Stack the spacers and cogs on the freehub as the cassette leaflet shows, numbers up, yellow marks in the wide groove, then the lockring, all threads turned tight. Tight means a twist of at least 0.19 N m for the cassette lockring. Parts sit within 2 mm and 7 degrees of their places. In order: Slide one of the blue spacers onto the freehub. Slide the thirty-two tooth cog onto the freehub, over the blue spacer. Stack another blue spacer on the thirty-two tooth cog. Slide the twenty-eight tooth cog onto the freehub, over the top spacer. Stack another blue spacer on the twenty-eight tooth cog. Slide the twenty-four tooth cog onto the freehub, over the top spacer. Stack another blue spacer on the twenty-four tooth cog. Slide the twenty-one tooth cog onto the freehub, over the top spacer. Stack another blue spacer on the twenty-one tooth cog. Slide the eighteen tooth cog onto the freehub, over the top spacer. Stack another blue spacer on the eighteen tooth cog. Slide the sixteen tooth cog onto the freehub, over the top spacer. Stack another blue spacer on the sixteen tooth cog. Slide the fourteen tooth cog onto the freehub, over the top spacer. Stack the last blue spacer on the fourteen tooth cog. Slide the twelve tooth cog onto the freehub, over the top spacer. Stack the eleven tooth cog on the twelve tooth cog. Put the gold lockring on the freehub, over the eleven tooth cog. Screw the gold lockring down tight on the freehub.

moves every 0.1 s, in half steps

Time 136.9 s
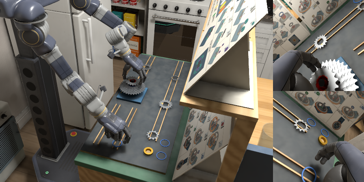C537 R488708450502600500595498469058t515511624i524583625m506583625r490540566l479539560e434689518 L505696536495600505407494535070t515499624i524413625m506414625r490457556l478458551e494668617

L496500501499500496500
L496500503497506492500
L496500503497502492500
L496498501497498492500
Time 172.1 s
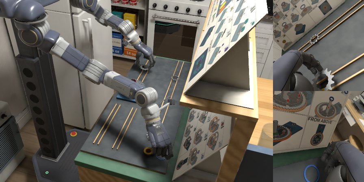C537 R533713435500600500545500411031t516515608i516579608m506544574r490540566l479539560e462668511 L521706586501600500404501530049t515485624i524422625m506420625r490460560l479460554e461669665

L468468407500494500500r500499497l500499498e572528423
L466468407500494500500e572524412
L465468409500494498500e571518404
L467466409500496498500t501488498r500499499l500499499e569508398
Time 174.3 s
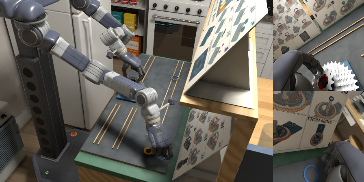C537 R533713435500600500545500411031t516515608i516579608m506544574r490540566l479539560e462668511 L504693536501600500402501518049t515485624i524422625m506420625r490457556l478458551e491672613

L498506502503498490500
L498506502
L498504502
L498504502
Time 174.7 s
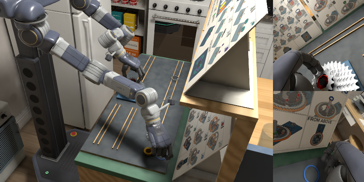C537 R533713435500600500545500411031t516515608i516579608m506544574r490540566l479539560e462668511 L504695537506600501402505518049t515485624i524422625m506420625r490457556l478458551e491672613

L496502501500498500500
hold
L494502503500498498500
L494502503501502496500
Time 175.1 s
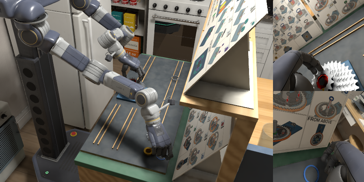C537 R533713435500600500545500411031t516515608i516579608m506544574r490540566l479539560e462668511 L504695537506600501402506516049t516485624i524422625m506420625r490457556l478458551e491672612

L494502503499504492500
L494502503497502492500
L496504501499498492500
L498504502499498494500
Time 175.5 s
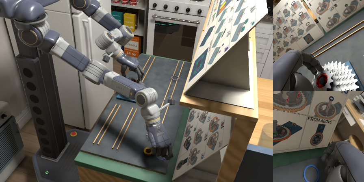C537 R533713435500600500545500411031t516515608i516579608m506544574r490540566l479539560e462668511 L504696537512599500402512517040t516479624i523425625m506425624r490457556l478458551e490673613

L498500500499500496500t500491499i500505500m500506500
Lt500494499i500505500m500505500
Lt500494499i500505500
Lt500494499i500505500m500504500
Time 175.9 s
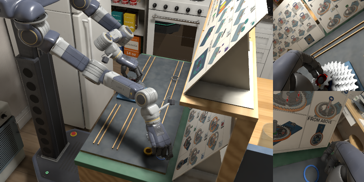C537 R533713435500600500545500411031t516515608i516579608m506544574r490540566l479539560e462668511 L503696537514599500402514517027t516473623i523430625m506432624r490457556l478458551e490673613

Lt500497500i500503500m500502500
Lt500499500i500501500m500501500
L498500502i500499500m500499500
Lt500500499i500498500m500498500
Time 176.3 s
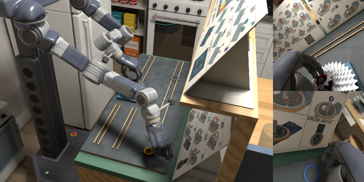C537 R533713435500600500545500411031t516515608i516579608m506544574r490540566l479539560e462668511 L504696537514599500402514517027t515474624i524431625m506432624r490457556l478458551e490673613

Lt500502500i500497500m500497500
Lt500504500i500496500m500496500
Lt500505500i500495500m500494500
Lt500511501i500490501m500489501r500503503l500500503
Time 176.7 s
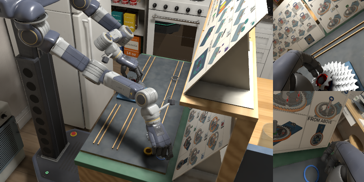C537 R533713435500600500545500411031t516515608i516579608m506544574r490540566l479539560e462668511 L504696537514599500402514517035t515477623i524427625m506428624r490457556l478458551e490673613

Lt500511501i500491500m500490501r500502506l500501504
Lr500501505l501503506
Lt500505500m500497500r500500503l501501503
Li500499500r500500502
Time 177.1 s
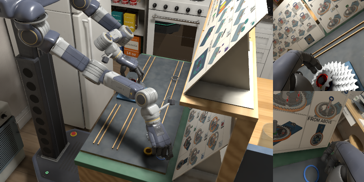C537 R533713435500600500545500411031t516515608i516579608m506544574r490540566l479539560e462668511 L503696537514599500402514517055t515488624i524418625m506418625r490459561l478460556e490673613

Lm500499500r500500502l501501503
hold
L498492500r500500502
L498488500r500500502
